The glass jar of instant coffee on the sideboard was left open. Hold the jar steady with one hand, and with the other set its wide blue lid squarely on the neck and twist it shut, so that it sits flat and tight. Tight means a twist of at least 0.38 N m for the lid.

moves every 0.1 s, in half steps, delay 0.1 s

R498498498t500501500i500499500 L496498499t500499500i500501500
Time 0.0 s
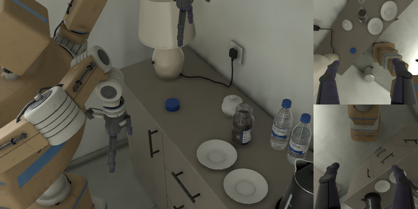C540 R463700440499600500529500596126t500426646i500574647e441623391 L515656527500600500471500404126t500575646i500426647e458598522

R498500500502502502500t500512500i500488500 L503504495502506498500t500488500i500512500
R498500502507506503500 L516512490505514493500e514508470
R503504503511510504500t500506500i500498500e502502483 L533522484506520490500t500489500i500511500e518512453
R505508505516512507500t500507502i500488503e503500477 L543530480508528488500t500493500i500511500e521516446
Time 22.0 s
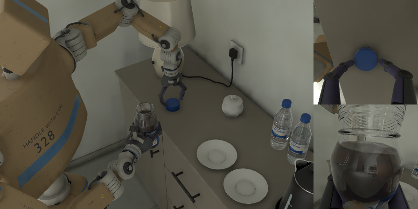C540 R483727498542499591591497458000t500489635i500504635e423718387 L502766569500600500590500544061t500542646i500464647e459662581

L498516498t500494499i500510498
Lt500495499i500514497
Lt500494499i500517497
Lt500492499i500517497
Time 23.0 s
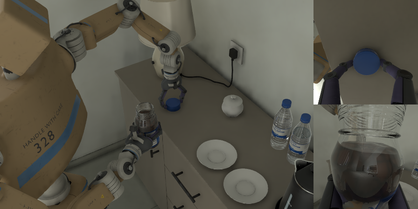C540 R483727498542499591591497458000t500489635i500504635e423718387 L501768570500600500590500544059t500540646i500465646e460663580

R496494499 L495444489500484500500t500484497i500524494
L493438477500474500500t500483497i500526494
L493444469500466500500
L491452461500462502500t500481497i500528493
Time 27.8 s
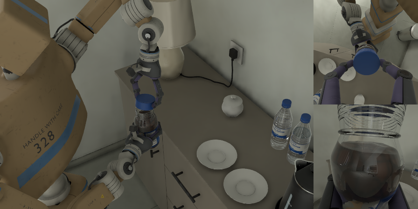C540 R483727498542499591591496458000t500489635i500504635e423718387 L480696489487598485425500567057t500539646i500465646e469618551

L490502490
L490502490507500494500
L492506493513500487500
L492510493520500481500e501470449
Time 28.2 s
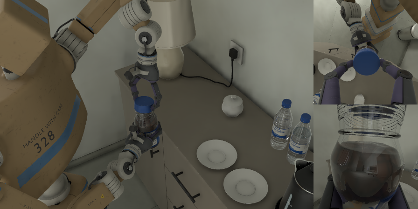C540 R483727498542499591591496458000t500489635i500504635e423718387 L479698488489599488425500567057t500539646i500465646e470617549

L493512495522500481500e501468440
L495506497513500487500
hold
hold
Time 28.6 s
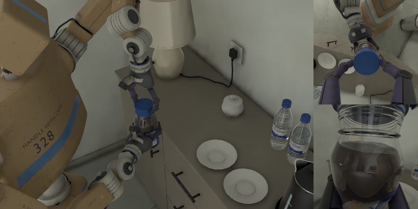C540 R483727497542498591591496458000t500489635i500504635e423718387 L479700487500600500425500567057t500539646i500465646e470612539

hold
L495504497
L495512495502500500500
L497514497
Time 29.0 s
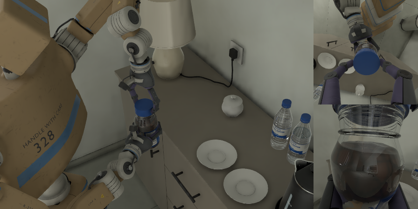C540 R483727498542499591591496458000t500489635i500504635e423718387 L479701487500600499425501567057t500539646i500465646e471612539

L498510498500504500500
L496502501500524500500
L496500499500550500500
L495500497500580500500
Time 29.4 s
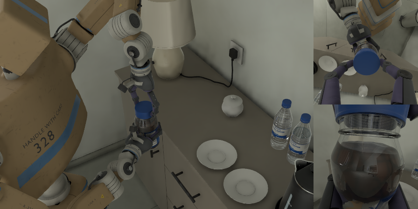C540 R483727498542499591591497458000t500489635i500504635e423718387 L479703487500600500434500575057t500539646i500466646e472613538

L495500497500602500500e497496495
L495500497500612500500
L494498499500614500500
L494498499500616500500
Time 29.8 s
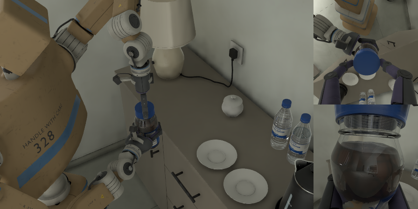C540 R483727498542498591591496458000t500489635i500504635e423718387 L478703487500600500500500600057t500539646i500466646e471612538

L494500499500616498500e497496497
L494500499500614498500
L494498499502616500500
L494500499502614500500
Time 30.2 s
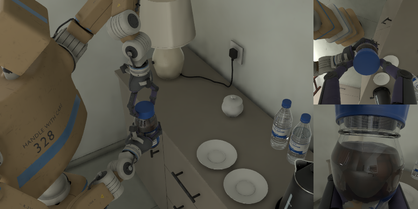C540 R483727498542498591591496458000t500489635i500504635e423718387 L478703487500600500575500566057t500539646i500466646e470611538

R498494498 L496500501500614500500e498498500
L496498501500614500500
L494498501500612500500
L496498501500614500500e498500500
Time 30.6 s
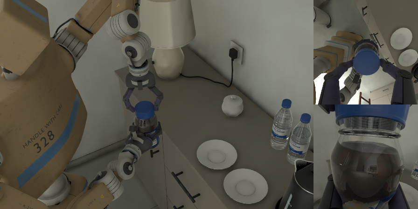C540 R483727498542498591591496458000t500489635i500504635e423718387 L477703487501600500599499489057t500539646i500466646e470611538

L496500501500612500500
L498498500502612500500
L498498502502612500500e500498498
L498498500500614500500
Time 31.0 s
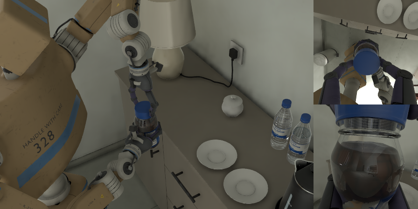C540 R483727498542498591591496458000t500489635i500504635e423718387 L478703488500600500559500420057t500539646i500466646e470611538

L498498500500614500500
L498498500500614500500e497498497
L500498500502608500500
L500498498502598500500
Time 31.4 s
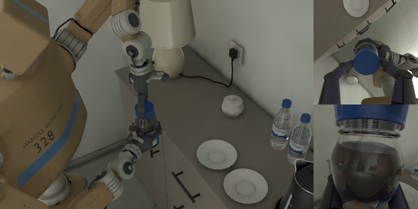C540 R483727498542499591591496458000t500489635i500504635e423718387 L478703488500600500480500402057t500539646i500466646e469610539

L498498498500578500500
L498498498500562500500
L498498498500550500500
L498496498500538500500e497496497
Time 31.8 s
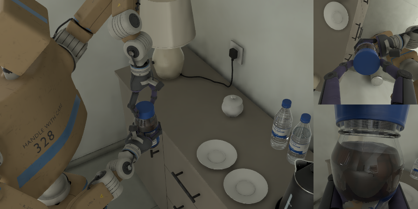C540 R483727498543499590590496457000t500490635i500505635e422718387 L478703488500600500434500425057t500539646i500466646e469610538

L498496498500530500500
L497496497500520498500
L495498497
hold
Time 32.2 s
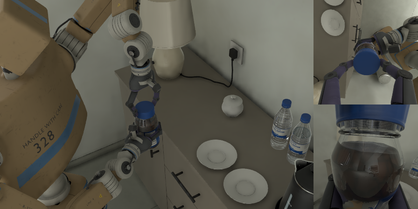C540 R484727498545499589589496455000t500490636i500505635e422718388 L479703488500600500423500436057t500539646i500466646e469609538

L496496499500510500500
L498496498500512500500
L498498498500512500500
hold
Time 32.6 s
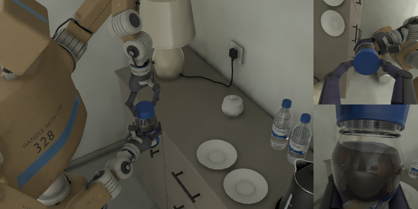C540 R484727498546499589589496454000t500490636i500505635e421719388 L479703488500600500423500436057t500539646i500466646e468609538

hold
R496494499500490500500t500514493i500479487 L495496497
Rt500505498i500492496 L495494497
Rt500499501i500501500
Rt500498502i500502500 L496494499
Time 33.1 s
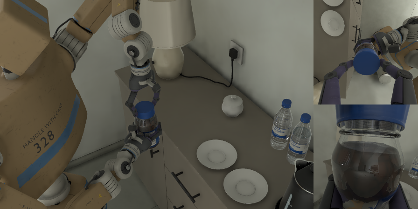C540 R483727498545498589589497455001t500490636i500507636e421719388 L478703488500600500423500437057t500539646i500466646e468609538

Rt500497503i500502500 L498492498
Rt500466514i500534508
Rt500446510i500566507
Rt500438499i500573500 L496492499
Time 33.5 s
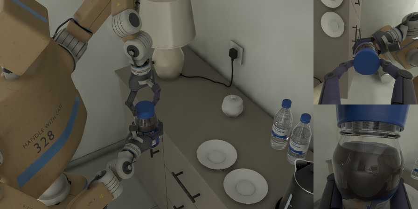C540 R483727498542499591590497458041t500469648i500526643e422718387 L479703488500600500421500439057t500539646i500466646e468609538

Rt500463494i500537499 L500494510500498500500
Rt500489497i500507499 L507500523500496498500
Rt500503501i500493503 L515506542497492497500e504528546
L523510556497486497500e506540562
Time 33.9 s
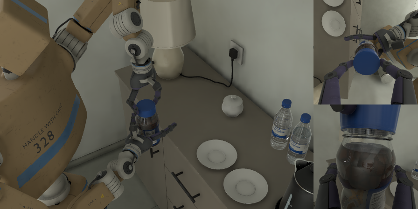C540 R483727498542499591591497458126t500423646i500577645e423718387 L480703491501600499421500438057t500539646i500466646e468610541

L533512575497482497500
L542516581497478495500e495556579
L558518567496476493500
L578520546496474493500
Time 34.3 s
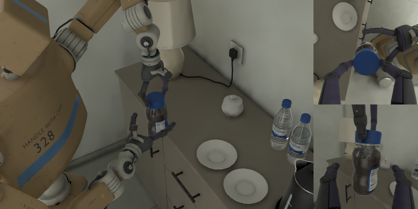C540 R483727498542499591591497458126t500426646i500574647e423718387 L489708507504600496431499428057t500539646i500466646e468620556

L591518525498472490500
L597516513498472490500
L600516509498472490500
L602516506495472489500
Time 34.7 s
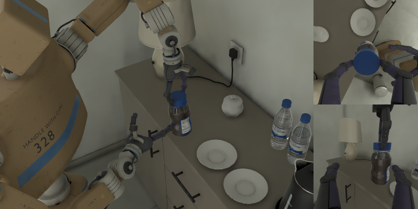C540 R483727498542499591591497458126t500426646i500574647e423718387 L509713513509599495447500415057t500539646i500466646e471627559

L604516506495472489500e536530468
L604514506495472489500e539538465
L604514506497472488500e540538458
L604514506497472488500e538532449
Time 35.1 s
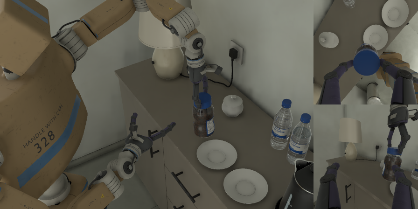C540 R483727498542499591591497458126t500426646i500574647e423718387 L531719515515599495466500406057t500539646i500466646e478634553

L597510503497478488500e536528439
L593504504498484490500e534528429
L584500502498490492500e533532419
L570500501e529536410
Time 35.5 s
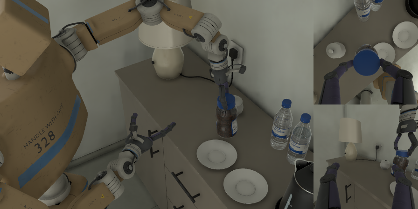C540 R483727498542499591591497458126t500426646i500574647e423718387 L552722517520598496480500402057t500539646i500466646e486640540

L549510497e523542427
L527520494e514540452
L509526494e507532476
L501528496e505530487
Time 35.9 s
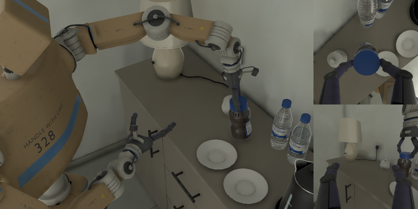C540 R483727498542499591591497458126t500426646i500574647e423718387 L561727518521598496481500402057t500539646i500466646e490648527

R496496499 L497520497e505524493
L497516497500498498500e502518491
L501504496e504516483
L505498495e506520470
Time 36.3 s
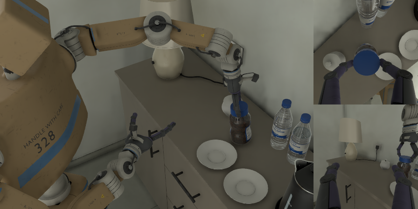C540 R483727498542499591591497458126t500426646i500574647e423718387 L562733518522598496482500402057t500539646i500466646e491652526

L507498496e504528462
L509496496e502530461
L507496494e503526469
L505496495500500498500e498518482
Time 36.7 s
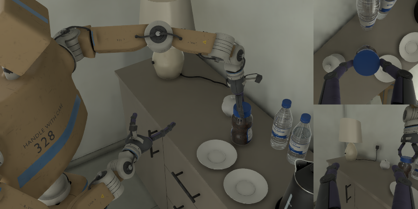C540 R483727498542499591591497458126t500426646i500574647e423718387 L565733517522598496482500402057t500539646i500466646e492656520

L499496496e500512492
Le501508496
hold
hold
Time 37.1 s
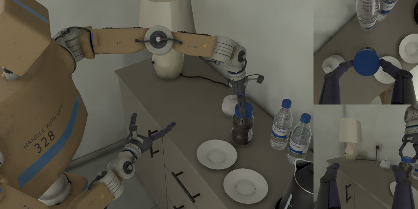C540 R483727498542499591591497458126t500426646i500574647e423718387 L566733516522597496482500402057t500539646i500465646e492658517

hold
hold
R498498498
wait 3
L494498499500496498500t500483497i500525494
L494496499t500499500i500501500
Lt500502500i500498500
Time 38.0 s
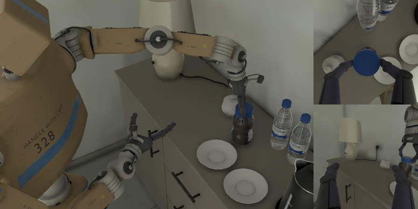C540 R483727498542499591591497458126t500426646i500574647e423718387 L566734516523597496483500401058t500539646i500465646e492658517

L494492499498500500500t500504500i500497500
L492482500t500510500i500489500
L491470498t500520500i500476500
L489456498t500515500i500480500
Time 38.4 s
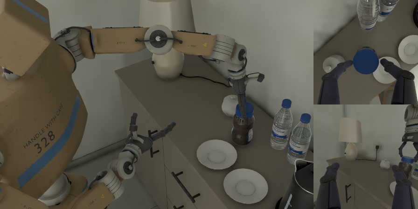C540 R483727498542499591591497458126t500426646i500574647e423718387 L566731516522597496483499401074t500547646i500457647e492657517

L485446499t500507500i500489500
L468446503i500498500
L447450503500498502500
L427458502500500502500i500501500e476434593
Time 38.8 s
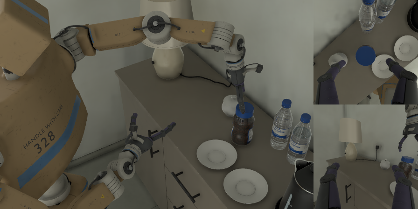C540 R483727498542499591591497458126t500426646i500574647e423718387 L563721517523597496484499401101t500558646i500441647e491649521

L420466501
L436476500
L456484497500500502500
R499498496
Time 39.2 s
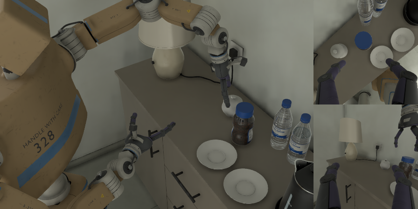C540 R483727498542499591591496458126t500426646i500574647e423718387 L550715517523597496483500401100t500558646i500442647e485637540

L492496500
hold
hold
hold
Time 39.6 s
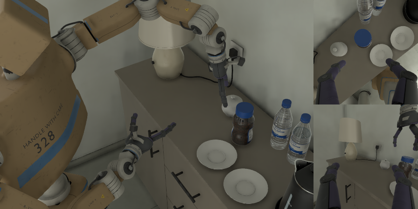C540 R483727498542499591591497458126t500426646i500574647e423718387 L549715517522597496483500401100t500558646i500442647e484636542

hold
hold
hold
hold
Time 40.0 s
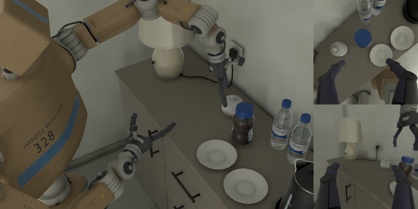C540 R483727498542499591591497458126t500426646i500574647e423718387 L549715517522597496483500401100t500558646i500442647e484636542

hold
hold
hold
hold
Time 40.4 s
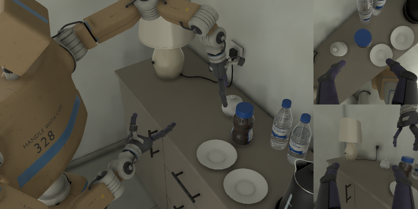C540 R483727498542499591591497458126t500426646i500574647e423718387 L549715517522597496483500401100t500558646i500442647e484636542

done
